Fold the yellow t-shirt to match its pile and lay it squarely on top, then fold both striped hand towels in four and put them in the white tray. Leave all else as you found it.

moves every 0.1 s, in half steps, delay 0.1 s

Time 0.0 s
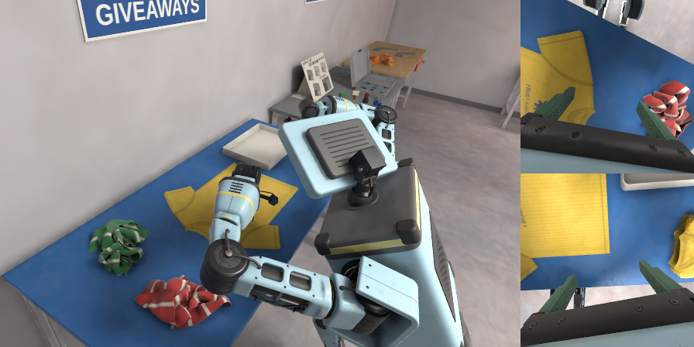C534 R557683558500600499535501594110e634635560 L502693451500600500465500406110e491648374

hold
B501498499
B502493496
B504487492
B505481488
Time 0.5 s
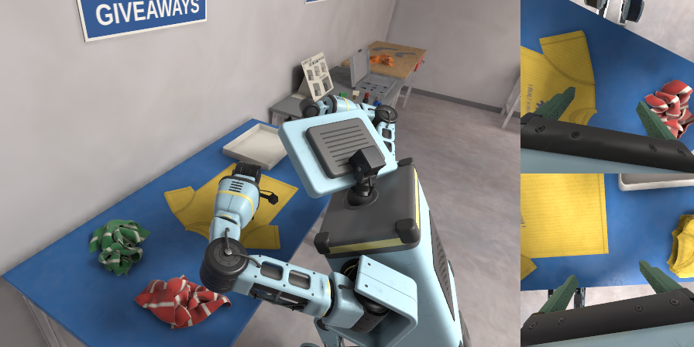C534 R558683560500600500536500593110e635635561 L503692453500600501464501407110e491648376

B507475484
B508470481
B509467480
B509465479
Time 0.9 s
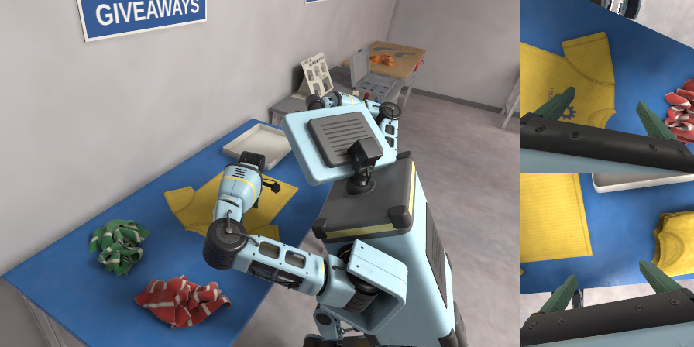C534 R568683576500600499541500591110e645635574 L506693473500600500459500409110e490648398

B510465478
B509466478
B509468480
B508472483
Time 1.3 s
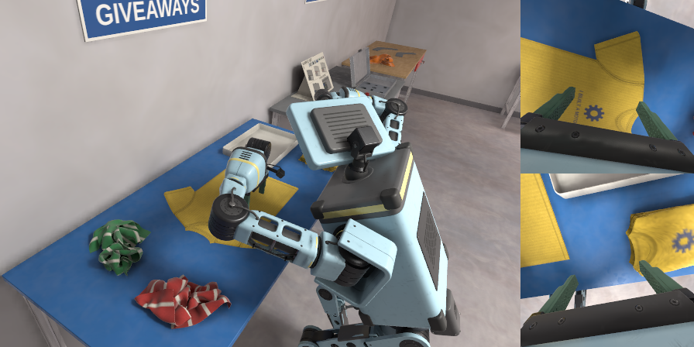C534 R578683592500600499546501589110e653635584 L511693493500600500454500411110e490648415

B507476485
B505482488
B503488492
B501494497
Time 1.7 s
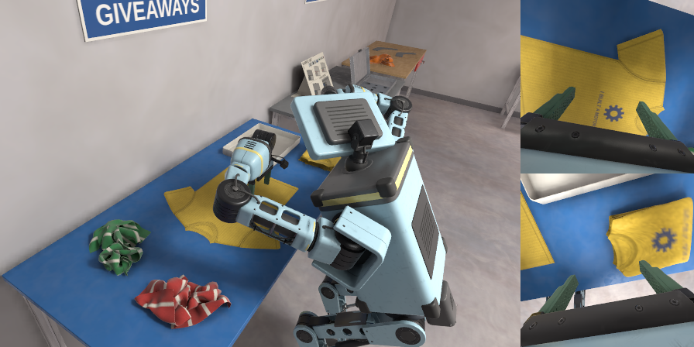C534 R586683604500600499550501587110e662635593 L515693507500600500450500413110e491648432

hold
hold
hold
hold
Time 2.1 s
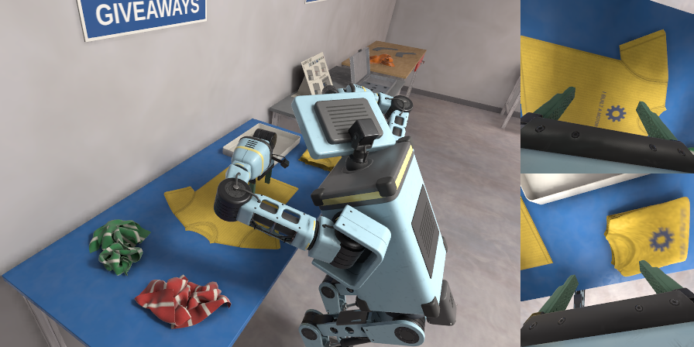C534 R587683604500600499550500587110e663635594 L515693508500600500450500414110e492648434

hold
hold
R501500501
R502502504499500501500
R502504510499500504500
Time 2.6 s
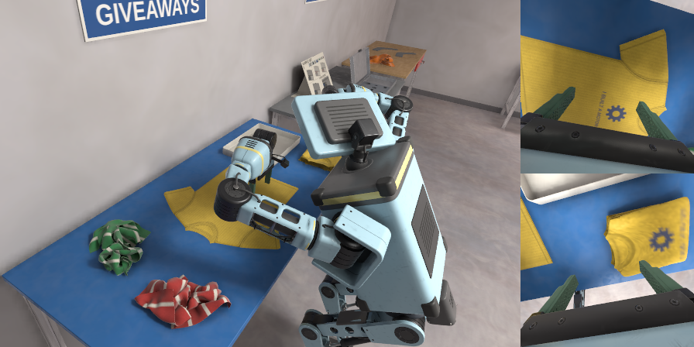C534 R587683604500600499550501587110e663635594 L515693508500600500450500414110e492648434

R504506514497500506500e513514501
R505508515496500507500e516518501
R505510518498500509500e517526502
R505512521496498510500e517536505
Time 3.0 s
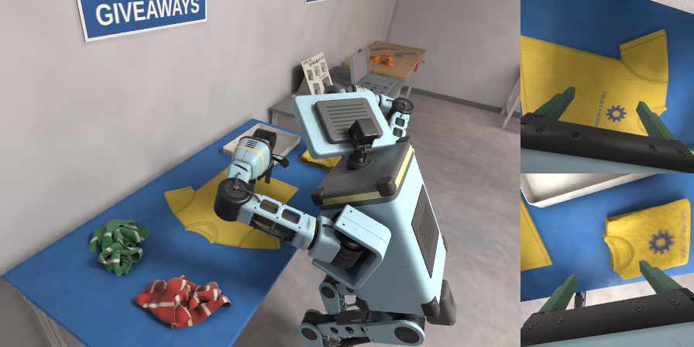C534 R588685607495600497550505586110e666640595 L515693508500600500450500414110e492648434

R504516522495498512500e517540505
R501520523496496513500e513544506
R498524523495494514500e513548506
R494528522495492514500e509556508
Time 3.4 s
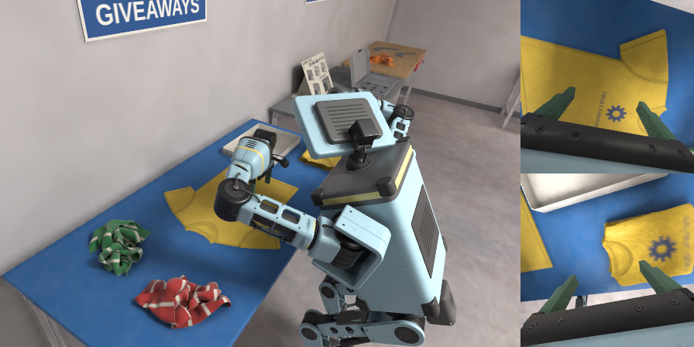C534 R588688612486599494547512587110e670649596 L515692508500600500450500414110e492648434

R485532519494492516500e503558508
R477536517494490516500e496562510
R470536513495486517500e487560512
R461538508497482516500e480564514
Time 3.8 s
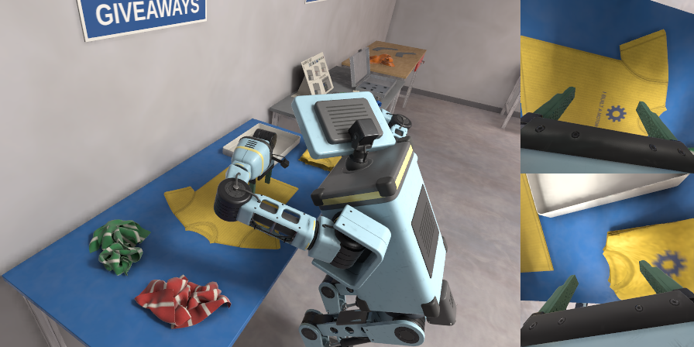C534 R586694616476597489540520589110e670659598 L515692508500600500450500414110e492648434

R450536501498480517500e470564513
R436532496500478518500e458560514
R429534490501476517500e450556514
R420526485502472515500e438546515
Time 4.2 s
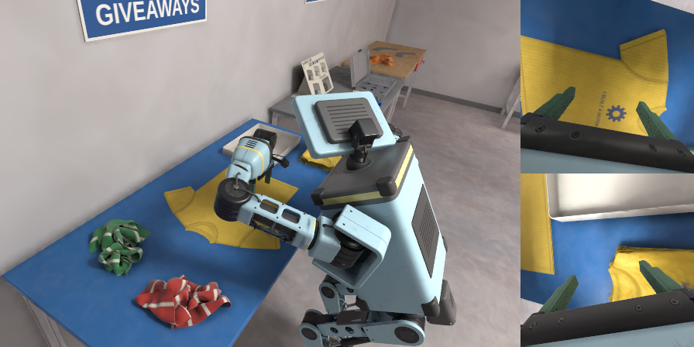C534 R575703616467593483524526594110e663673600 L515693508500600500450500414110e492648434

R412520475505468515500e429540514
R406512470508466515500e426532511
R403510464509466514500e418522510
R401504457509464511500e413512508
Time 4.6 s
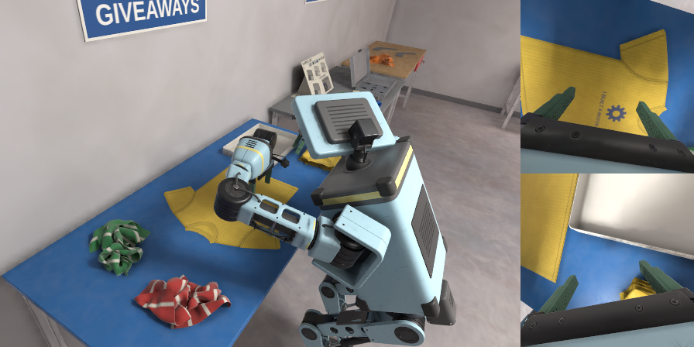C534 R557707611461589477498524597110e648682603 L515692508500600500450500414110e492648434

R404502451512460508500e407500505
R409500448513458504500e405490501
R415500448513458501500e406482497
R422500449514460496500e406476491
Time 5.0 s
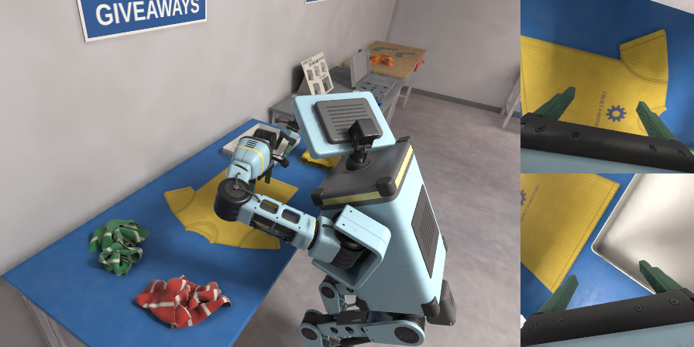C534 R536708602464589473469516594110e628682604 L515692508500600500450500414110e492648434

R432498453517460493500e410470487
R441496455518460492500e416462483
R448494462516462491500e421456480
R457490470518466489500e429454477
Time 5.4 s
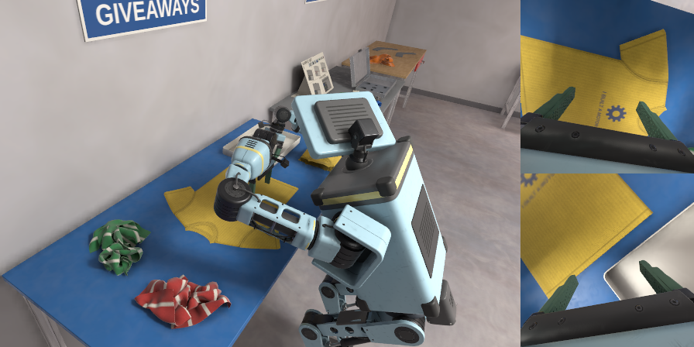C534 R520708590478594475439507579110e604673601 L515693508500600500450500414110e492648434

R463486478518470489500e436452475
R468482482519472490500e440452474
R474480487519474490500e449454473
R478478491518478492500e456456474
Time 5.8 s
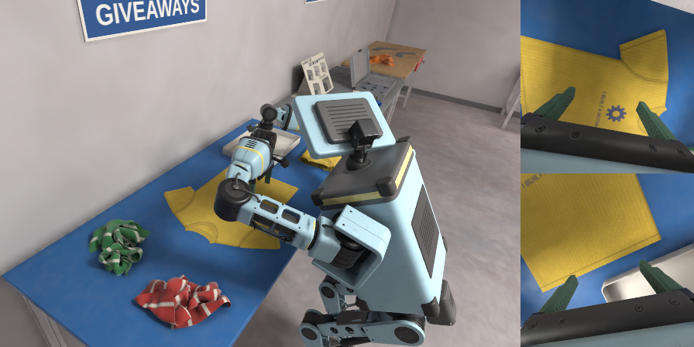C534 R512704586490598484423503564110e592663595 L515693508500600500450500414110e492648434

R481478494515482492500e466458475
R484478497514486494500e472464477
R487480499512488495500e479472481
R492482500512490495500e482474484
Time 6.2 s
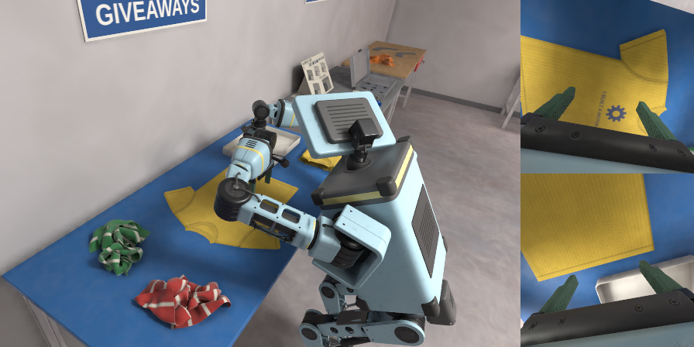C534 R508700585497600493416501555110e586657591 L515693508500600500450500414110e492648434

R494486500508494497500e488480487
R496490499504496498500
R499496501503498500500
hold
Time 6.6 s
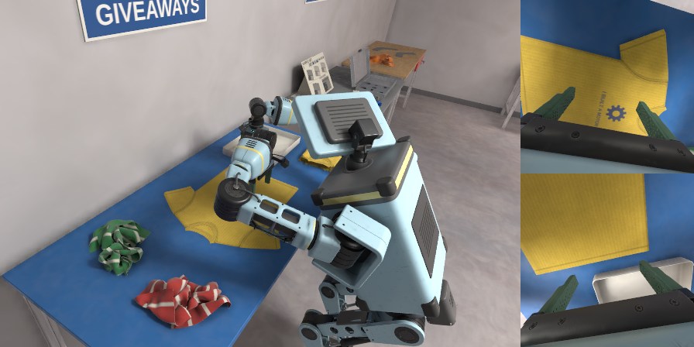C534 R507697585500600499413500550110e583653588 L515692508500600500450500414110e492648434

hold
hold
L497500497500502500500
R500500500500500500496 L491500495500506500496
L482500490500514500500
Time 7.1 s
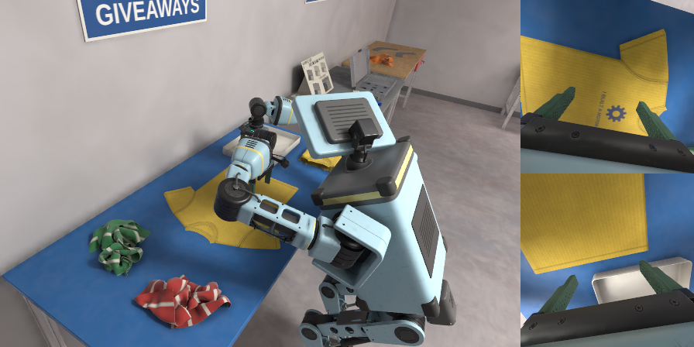C534 R507697585500600500413500550110e584653588 L515693508500600500449500414110e492648434

R497500500500500500495 L474500487500520500492
R497502500 L465502482500526500500
R497504500500500500495 L456502480500532500496
R497504503 L452502479500534500500
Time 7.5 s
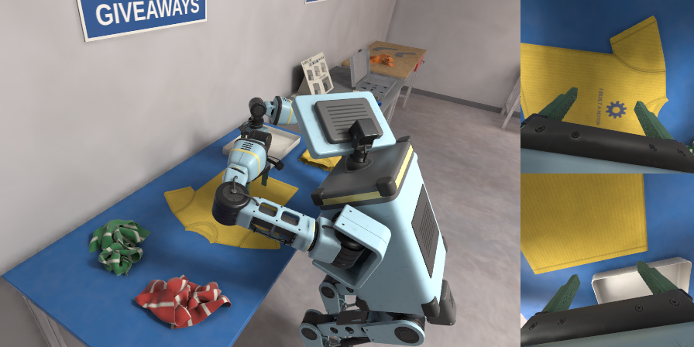C534 R507697585500600500413500550103e583653588 L510693505500600500438500422102e491650430

R496504502500500500496 L452504479500534500495
R496504502 L451504480500534500500
R496506502500500500495 L451504483499534501496
R495506503 L450506484499532501500
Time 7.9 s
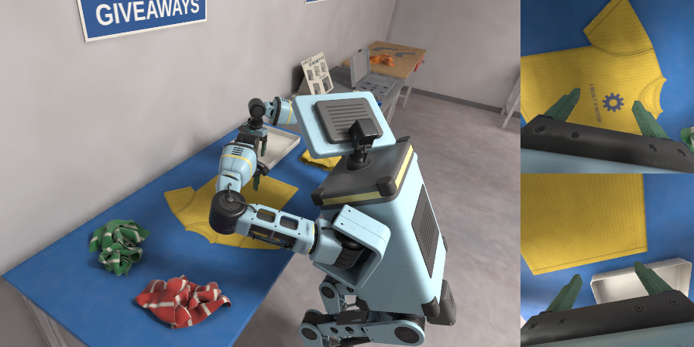C534 R506698585500600500413500550094e583653588 L499693501501600500420501440093e489653424

R495508503500500500496 L451508486500532500495
R496508502 L448508486500532500500
R496510502500500500496 L450508487500534500496
R495510503 L451510489500534500500e498502493
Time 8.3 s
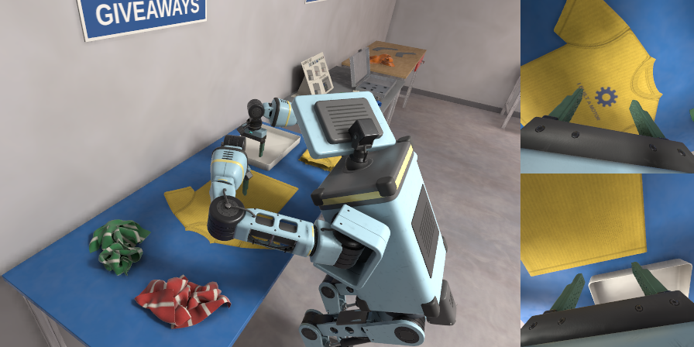C534 R505700586500600500413500550081e582654587 L487695497500600500407500464080e488655421

R493510505500500500495 L450510490499532501496e500500494
R495510503 L449510492499532501500e500502497
R495510503500500500496 L449510492500532500495
R496516504 L449514492500532500500
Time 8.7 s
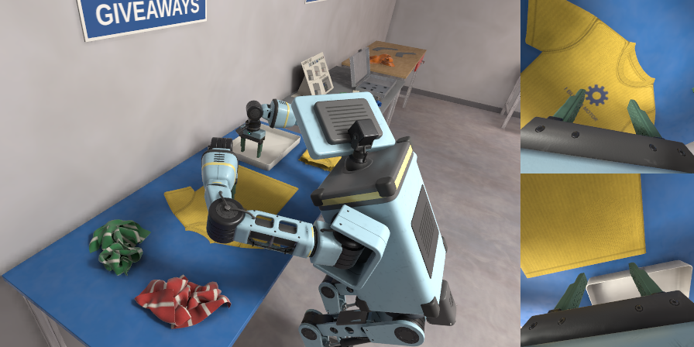C534 R504702587500600500413500550072e580656586 L476697495500600500401500488071e488656420

R493514505500500500494 L449512494500532500495
R493514502 L449516497500532500500
R493516502500500500495 L447522496501530501494
R493522505 L446530497501532501500
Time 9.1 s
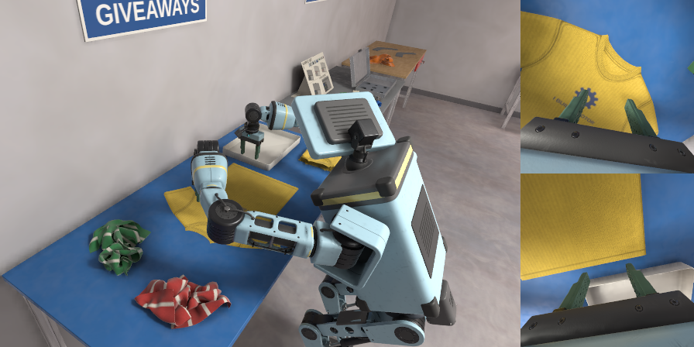C534 R502705587500600500413500550061e579657586 L465700494501600500401501512060e488658421

R492530506500500500494 L446538500499532501495
R490536505 L446548503499534501500
R490536505500500500497 L445552504500532500496
R492532503e490508493 L452548503500528500500
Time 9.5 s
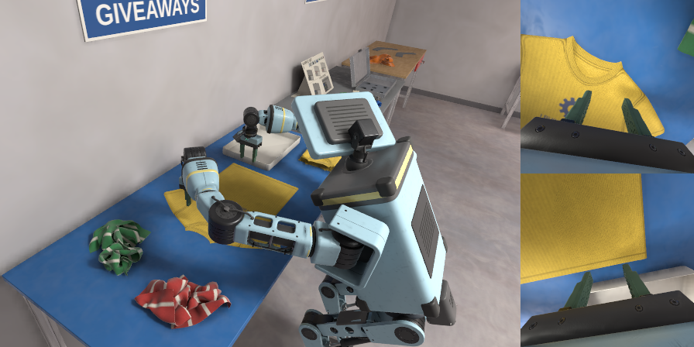C534 R501712589500600500413500550051e577661584 L453709495500600500406500535051e488663427

R493526505 L462538504501522501500
R496516504 L475524504501516501500
R499510501 L485516502500510500500
R499504501
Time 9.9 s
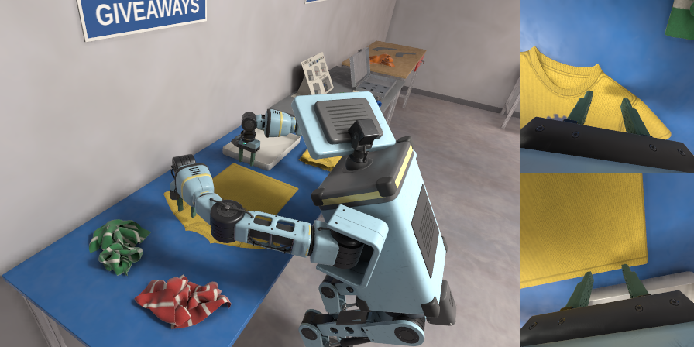C534 R499716589500600500413500550052e576662584 L447716495501600500412501548051e489665431

R500502500
hold
R500500500
L500500500
R500506500 L500506500
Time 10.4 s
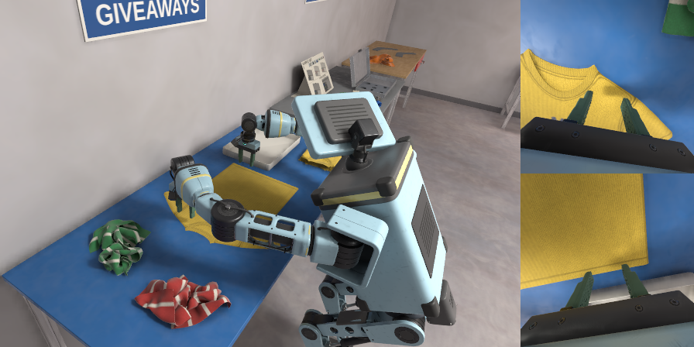C534 R499717589500600500413500550052e576662583 L446717495501600500413501550051e489666431

R500510500 L501510501
R500512500 L501512501
R500510500 L500512503
R500512500 L501512501
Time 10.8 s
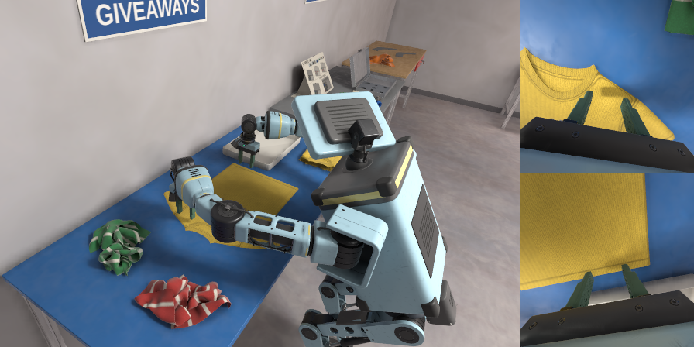C534 R499719589500600500413500550052e576663584 L446719496501600500413501550051e489667431

R500512500 L501512501
R500510500 L501510501
R500510500 L500510503
R500512500 L500512503
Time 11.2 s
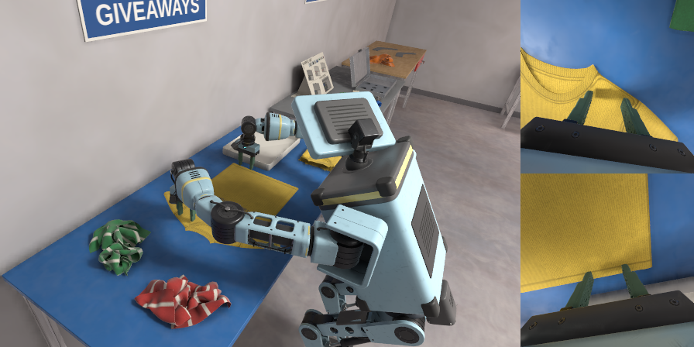C534 R499721589500600500413500550052e576665584 L446722496501600500413501550051e489668432

R500510500 L501510501
R500506500 L501506501
hold
L500500500
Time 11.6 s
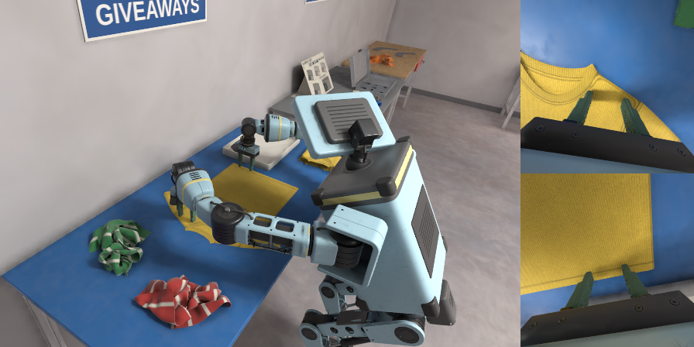C534 R499723589500600500413500550052e576665584 L446723496501600500413501550051e489669432

hold
L500500500
R500502500 L500504500
R500506500 L500506500
R500508500 L500508500
R500508500 L500506500500500500497
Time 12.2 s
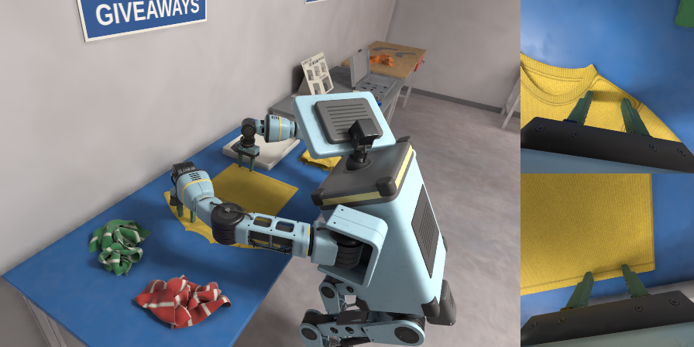C534 R499724589500600500413500550052e576666584 L446724496501600500413501550051e490669432

R500506500 L500506500500500500496
R499506501 L500508500
R499506501 L500508500500500500503
R499508499
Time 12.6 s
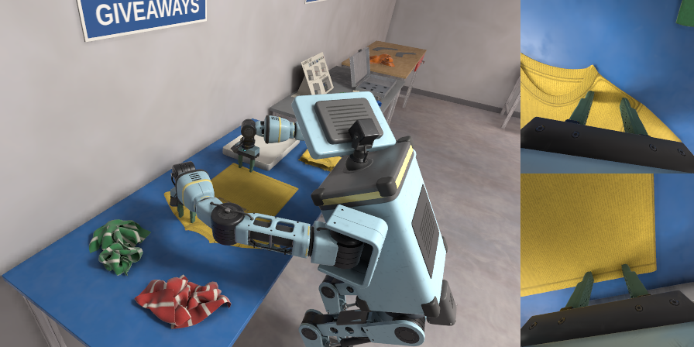C534 R499725589500600500413500550052e576666584 L446724496500600500413500550047e490670432

R499508499500500500497
R500508500500500500490 L499508499500500500493
R500508500
R499508501500500500503
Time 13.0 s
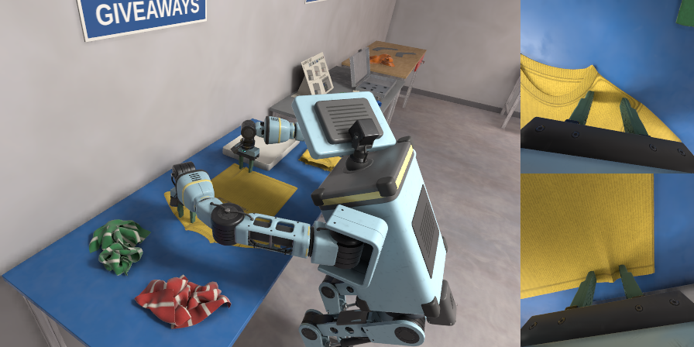C534 R499726589500600500413500550042e576667584 L446724496500600500413500550043e489670432

hold
R500508500500500500493 L500508500497500500494
hold
L500508500500500500500
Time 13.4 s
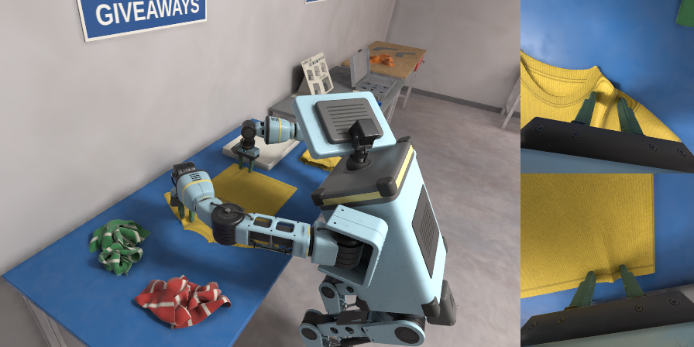C534 R499726589499600500413499550038e576667584 L446724496500600500413500550037e490670432

hold
R499510501500500497494 L499508499500500500495
hold
R501508501500500500500
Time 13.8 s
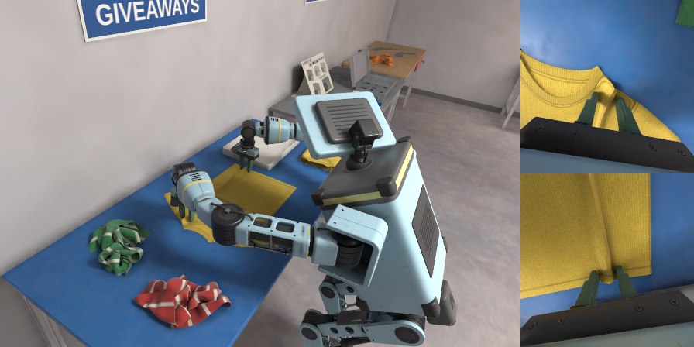C534 R499726589500600500413500550032e576667583 L446724496500600500413500550033e489670432

hold
R500508500500500500495 L499508499499500499494
hold
hold
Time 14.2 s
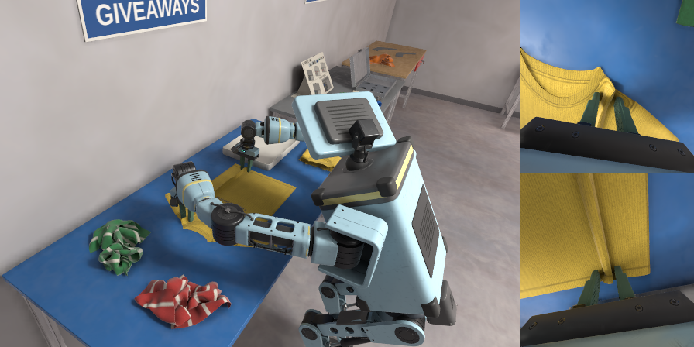C534 R499726589500600500413500550027e576667583 L446724496500600500413500550027e489670432

hold
R500508500500500500494 L499506499500500500494
hold
L497508500
hold
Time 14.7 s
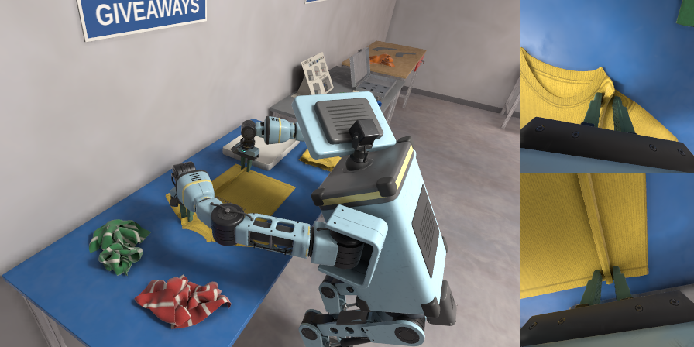C534 R499726589499600500413499550021e576667584 L446724496500600500413500550021e489670432

R499508501499500499494 L500508500499500501495
hold
R500510500
hold
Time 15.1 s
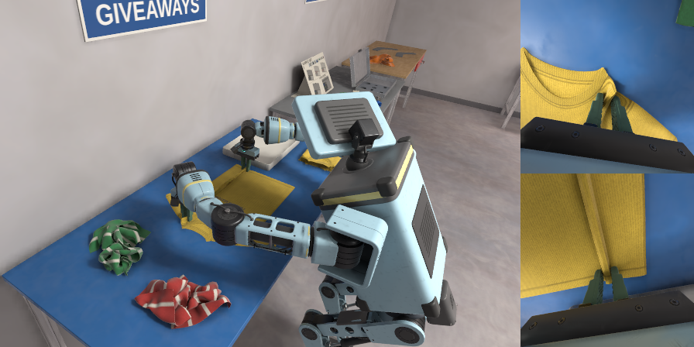C534 R499726589500600500413500550016e576667583 L446724496500600500413500550016e489670432

R501508501500500500494 L497508500499500499494
hold
hold
L499508499
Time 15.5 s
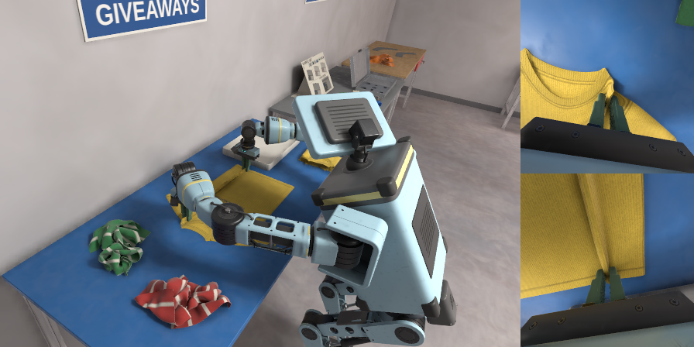C534 R499726589499600500413499549010e576667584 L446724496500600500413500550010e490670432

R499510501500500497497 L499508499500500500497
R499508501500500497504
R500508500500500500500
hold
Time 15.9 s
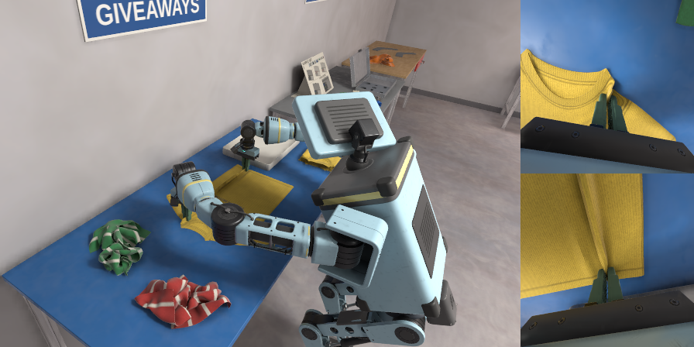C534 R499726589500600500413500550005e576667583 L446724496500600500413500550005e490670432

R501510501500500500490
hold
hold
R499508501
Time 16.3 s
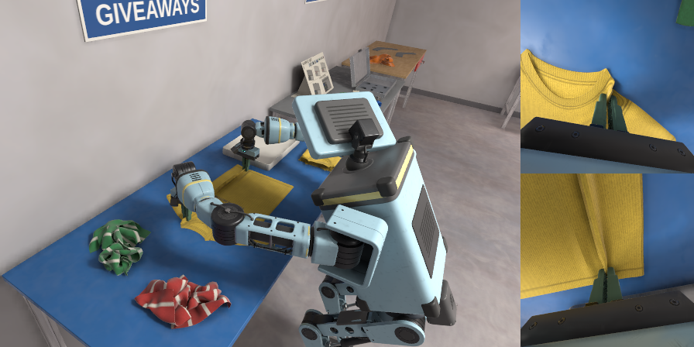C534 R499726589499600500413499550003e576667584 L446724496500600500413500550005e489670432

hold
hold
R501510501
hold
hold
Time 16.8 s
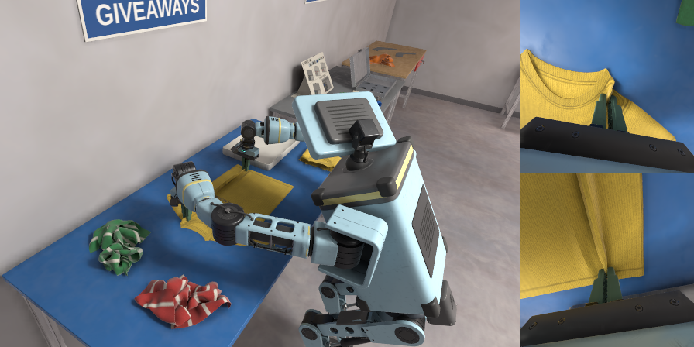C534 R499726589499600500413499549003e576667583 L446724496500600500413500550005e489670432

hold
R500508500
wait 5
R501510501
hold
hold
hold
R500508500
hold
hold
hold
hold
R501510501
hold
hold
hold
R500508500
hold
hold
hold
hold
R501510501
hold
hold
hold
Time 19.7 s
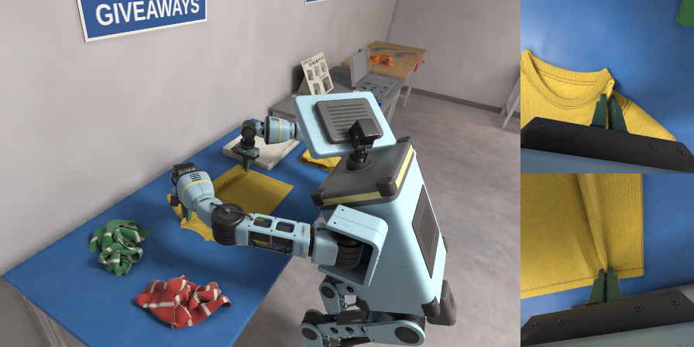C534 R499726589499600500413499549003e576667584 L446724496500600500413500550005e489670432

hold
R500508500
hold
hold
hold
R501510501
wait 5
R500508500
hold
hold
hold
R501510501
hold
hold
hold
hold
R500502503 L497504500
R500496503 L497496500
R499480501500500500500 L497480500501500501500
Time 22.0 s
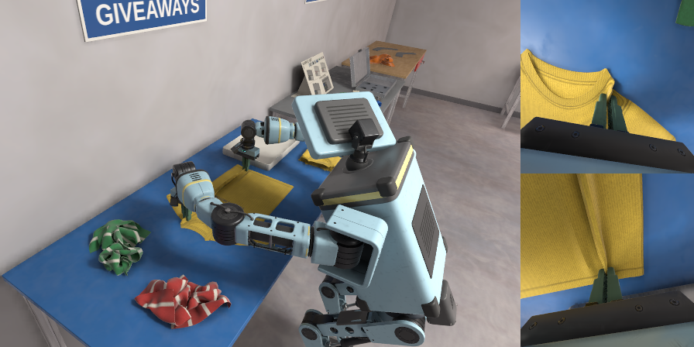C534 R499726589500600500413500549003e576667584 L446724496500600500413500550005e490670432

R499464501503500503500 L496464499502500504500
R497446503503500505500 L494446500503498505495
R496436504503500508500 L493436502505498507500
R493432505505500510500 L490432505506500511500
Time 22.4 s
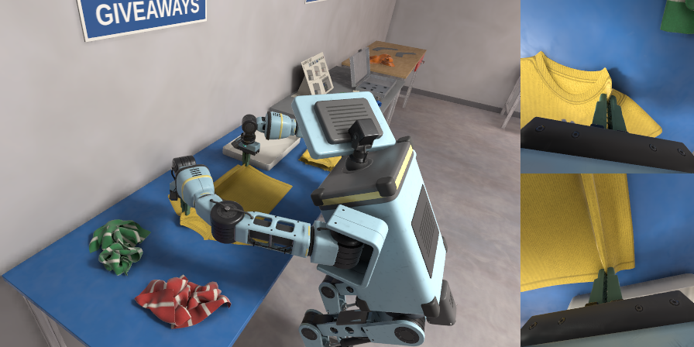C534 R499717590497600502413497549003e577664584 L445715497497600502413497549004e489667431

R490430505508500512500 L489432506506500514500
R488430508511502518500e516464512 L488430508509500516500
R485430511511502521500e521462513 L484430509511500521500e499464480
R484432509513500522500e519468512 L481432510513500522500e501462474
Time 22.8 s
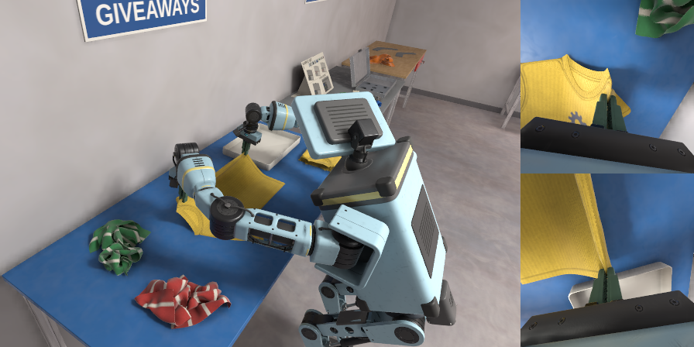C534 R496702591486599508414484549003e580657586 L443700498487599508414485549004e489660428

R482430511514500523500e520468510 L479430511514500523500e500470479
R481432512516500525500 L479432511514500526500e500478479
R478432513514500526500 L478432513514500526500e502476480
R477432514514500526500 L478432513514500526500
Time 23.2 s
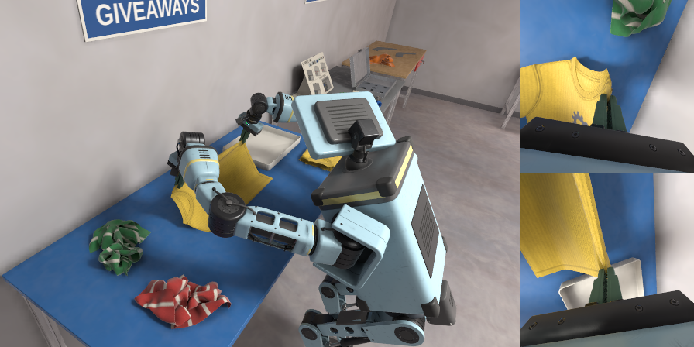C534 R492687594470594518419465546003e584650588 L439686500469593517419464546004e489653423

R477432514514500526500 L475432513514500526500
R477434514514500523500 L475434513514500523500
R475434516514500523500 L474434514513500522500
R474434514513500522500 L473434516513500522500
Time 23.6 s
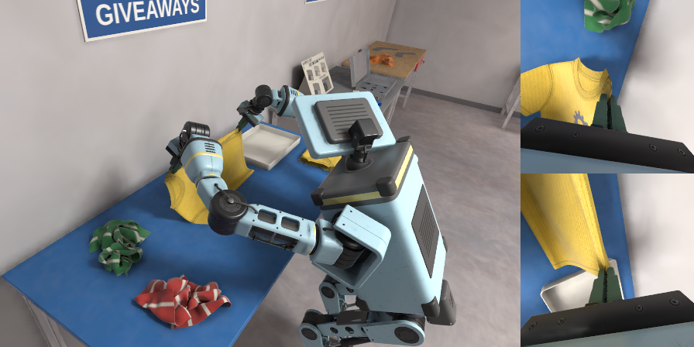C534 R487673597453584527427446542003e587646589 L433671503453584527427446542004e489649421

R473436516513500522500 L474434517511500523500
R470434516514500523500 L471434517513500525500
R468434517514500523500e500480492 L468436517514500523500
R467436519513500525500e498480490 L466436517514500523500e503480508
